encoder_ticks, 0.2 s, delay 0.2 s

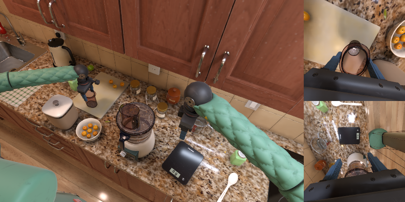R joints 103 61 -82 129 -73 101 -19, 565 -247 433, 0 0 -100, -100 1 0, 78. L joints 75 67 -87 108 81 -81 -41, 710 432 119, 0 0 -100, -99 -13 0, 74. Torso joints 833. Camera 150 -266 1092, 57 24 -79, 43 -90 3
3218,2741,1113,3521,1216,3192,1836,78,2901,2815,1059,3276,2971,1125,1578,74,833

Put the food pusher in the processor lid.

3218,2741,1113,3521,1215,3191,1835,78,2928,2813,1084,3319,2992,1076,1617,64,834
